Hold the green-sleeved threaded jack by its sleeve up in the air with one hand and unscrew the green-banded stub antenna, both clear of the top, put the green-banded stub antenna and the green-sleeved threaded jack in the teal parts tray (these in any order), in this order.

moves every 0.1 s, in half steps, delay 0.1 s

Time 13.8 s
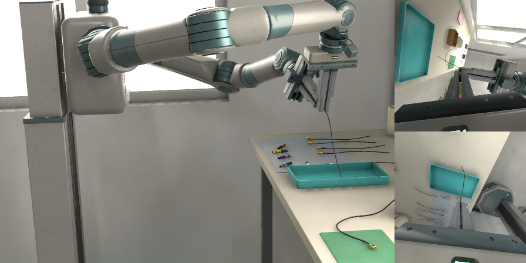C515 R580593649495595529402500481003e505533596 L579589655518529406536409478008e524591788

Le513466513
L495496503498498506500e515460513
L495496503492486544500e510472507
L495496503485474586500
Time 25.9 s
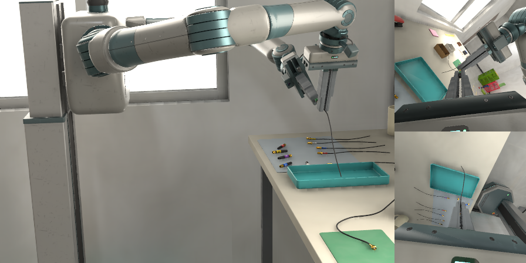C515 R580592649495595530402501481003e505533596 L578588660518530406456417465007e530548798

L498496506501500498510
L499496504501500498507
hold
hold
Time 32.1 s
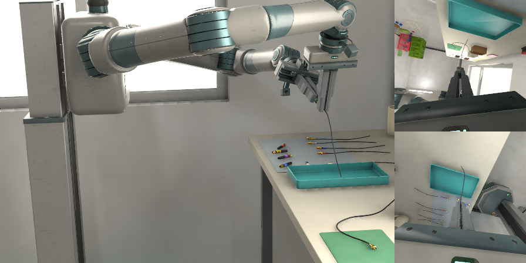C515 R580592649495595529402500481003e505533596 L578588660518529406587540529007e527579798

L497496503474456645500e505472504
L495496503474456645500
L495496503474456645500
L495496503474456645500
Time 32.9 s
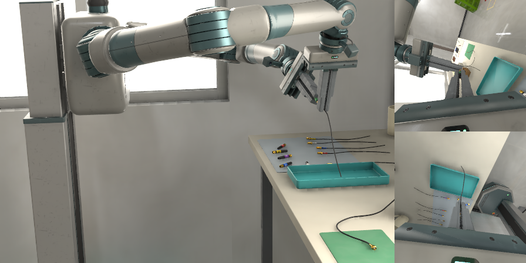C515 R580592649495595529402500481003e505533596 L578588660518529406454587519007e529568800

L494496504475456643500
L497496503475454643500
L497496503474454645500
L497496503472454644500
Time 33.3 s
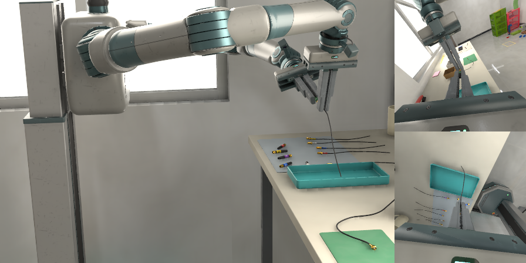C515 R580592649495595530402500481003e505533596 L578588660518530406403520488007e530560800

L496496505473456643500
L496496505475458635500
L496496505477462623500
L497498503480466607500
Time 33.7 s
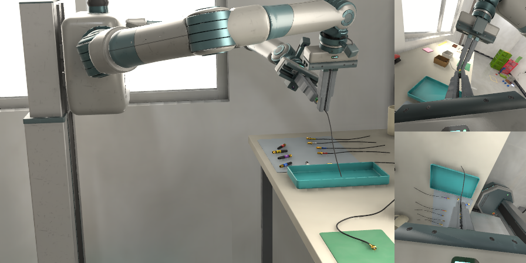C515 R580592649495595530402501481003e505533596 L578587660517529406423445468007e530553800

L497498501487476574500
L497498501
hold
hold
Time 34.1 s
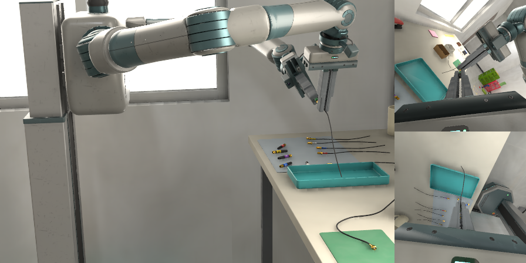C515 R580592649495595529402501481003e505533596 L578588660518529406454418466007e530549799

hold
hold
L496496507
L496494513
L493490527
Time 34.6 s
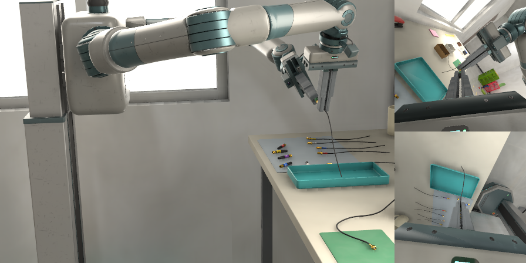C515 R580592649495595530402501481003e505533596 L578587661518530406455418465007e530548799

L493490534
R500498500498494499500 L513514525503504490500
R503498497496488499500 L533542509509506480500
R506500494495476496500 L545560491512508468500
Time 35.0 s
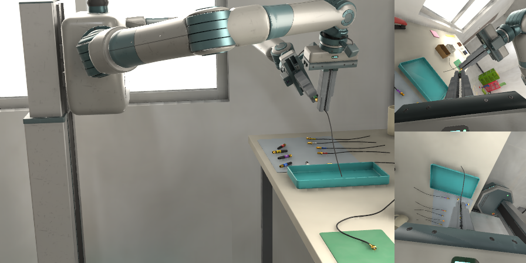C515 R580592649495596529402501480003e505533596 L578588665518530406453419465007e530548803

R507502492494466494500 L544564481517508461500
R507502492494458492500 L538558479518510457500
R504500493492454491500 L531552481519510456500
R504498493492450491500 L526550483521512454500
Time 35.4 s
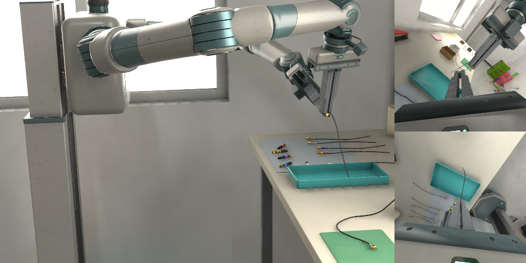C515 R582593648493596526406502465003e507533598 L585597662519534408438431462007e530555797

R504500495492450491500 L524548485521512454500
R504500493492450491500e517496520 L524548485521512454500
R502502494492452491500 L521550486520512456500
R502502494492452491500 L521552486522514457500
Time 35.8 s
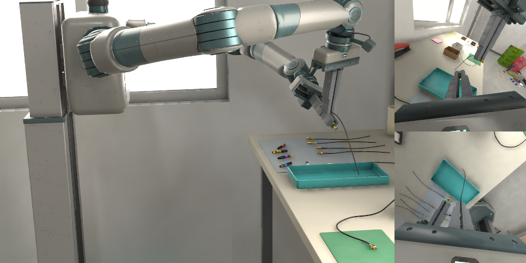C515 R583593646491598519421505439003e509533601 L590606659522539411419456460007e530558790

R502504494492452491500 L519554487522514457500
R501504496492450491500 L518558489522516457500
R501504496492450491500 L516568488522516459500
R499504496492450491500 L516584488520516462500
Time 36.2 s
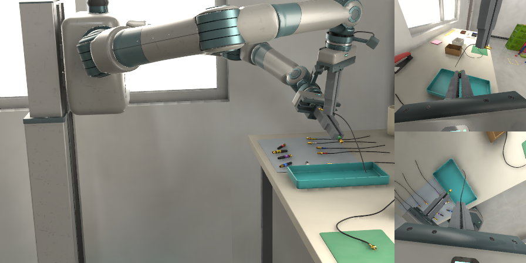C515 R583594645492599513441506420003e510533602 L593615657525545414409481464007e530562784

R499504496492452491500 L516596488516512469500e481576448
R499506496492452491500 L511600493511508478500
R499506497493452489500 L505592497
R498506499493450489500 L500566500
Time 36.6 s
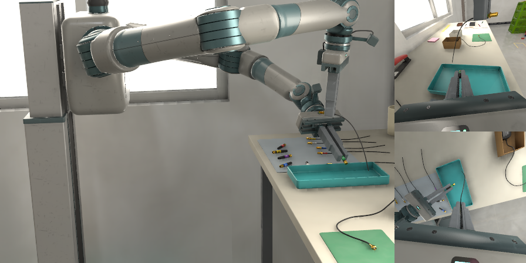C515 R584596644494600507464504407003e511533603 L596630655526548416405498470007e528572777

R499506497492450491500 L497542501
R497508497492450491500e500500500
R495516496492454491500
R484540497494464494500
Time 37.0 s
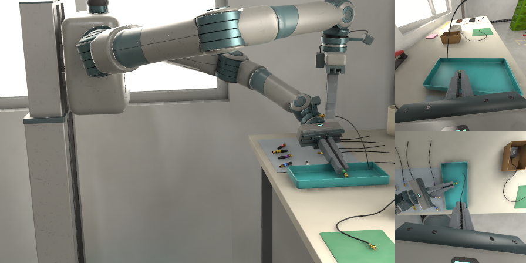C515 R584597644497600502491502400003e510534602 L596637654527548416405500470007e526580774

R473568498497476495500
R461596498499486497500
R453610497
R450618499
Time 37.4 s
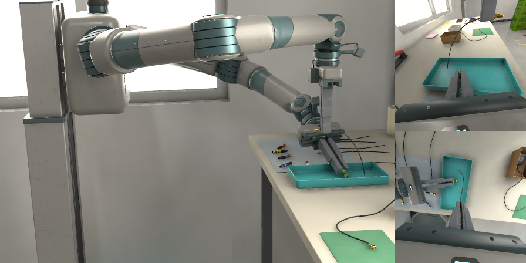C515 R580608643500600500505500400003e508537598 L596638654527548416405500470007e526580774

R452620499e483550476
R460618500
R466614500
R477598501
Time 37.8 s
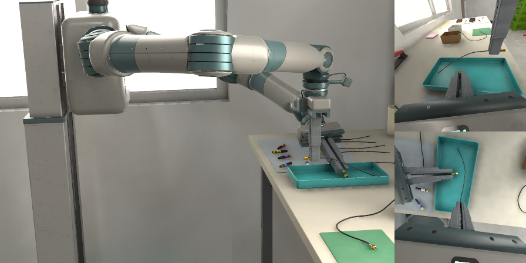C515 R573627642500600500505500400003e505545594 L596638654527548416405500470007e526580774

R485580501
R491554501
R493532502
R497514501
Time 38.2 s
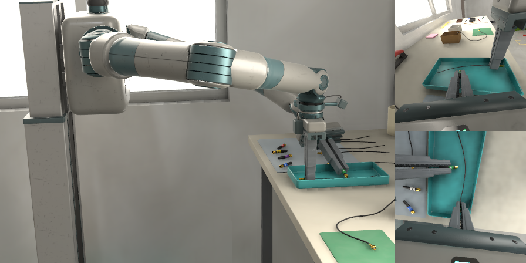C515 R571640642500600500505500400003e504551593 L596638654527548416405500470007e526580774

R497504501
hold
R497498501
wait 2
R497498501500500500511 L497498501500500500510
L497498501500500500507
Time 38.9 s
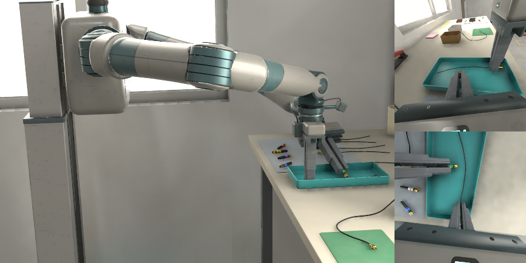C515 R571641642500600500505500400003e504552593 L596638655527548416405500470007e526580774

hold
hold
R497494501 L495492503
R497488501 L495484503
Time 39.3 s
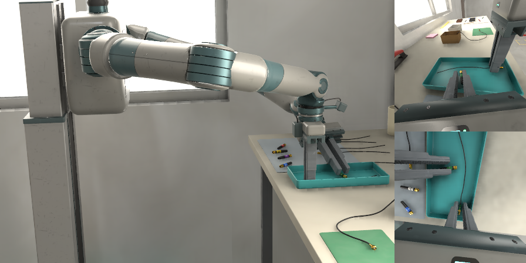C515 R571641642500600500505500400014e504552593 L596638654527548416405500470014e526580774

R497472501 L497468503
R499454502 L497450503
R499432502 L498426508
R498412499e499460502 L496404511
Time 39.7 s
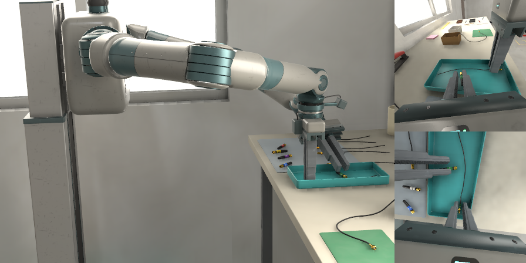C515 R571638642500600500505500400014e504551592 L596634654527548416405500470014e527577775

R500396494500500500516 L492388525500500500516
R500388485 L488386542
R501400477500500500530 L487402553500500500522
R502422475 L488430551
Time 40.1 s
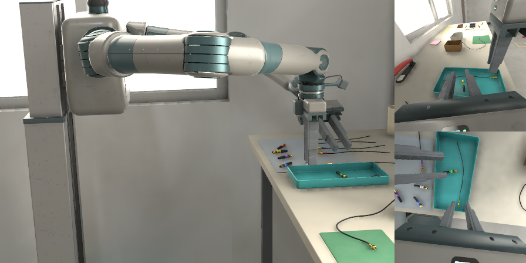C515 R571624641500600500505500400030e502544591 L596619657527548417405500469030e530563781

R500450481 L488458538
R500474487 L493480523
L494490511e501496504
hold
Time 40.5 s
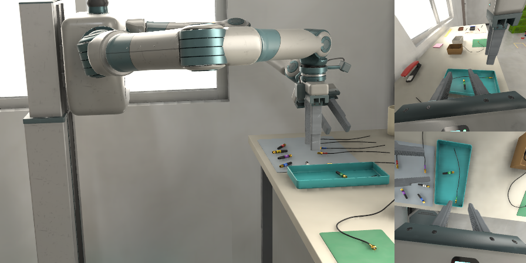C515 R572615638501600500505500400050e500541590 L595611664527548417405500469051e531554789

hold
hold
hold
hold
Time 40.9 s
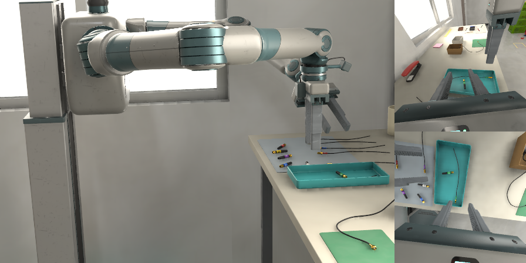C515 R572614637500600500505500400050e500541590 L594610664527548417405500469051e531553789

hold
hold
hold
hold
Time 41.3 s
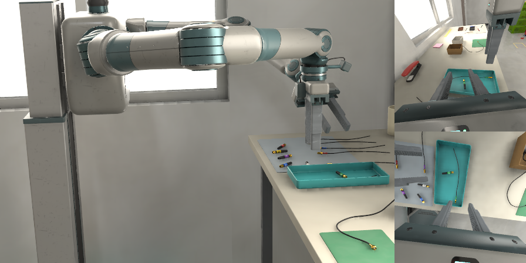C515 R572614637500600500505500400050e500541590 L594610664527548417405500469051e531553789

hold
hold
hold
hold
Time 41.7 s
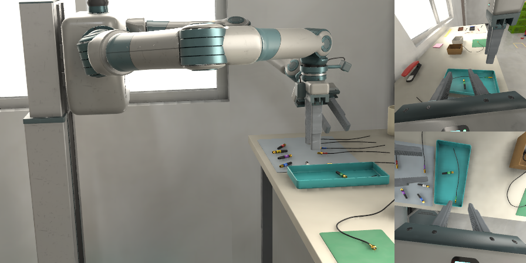C515 R572614637500600500505500400050e500541590 L594610664527548417405500469051e531553789

hold
hold
hold
hold
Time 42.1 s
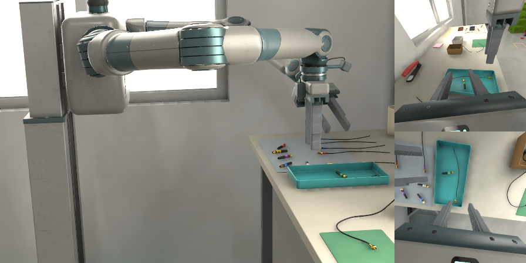C515 R572614637500600500505500400050e500541590 L594610664527548417405500469051e531553789

hold
hold
hold
hold
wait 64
done
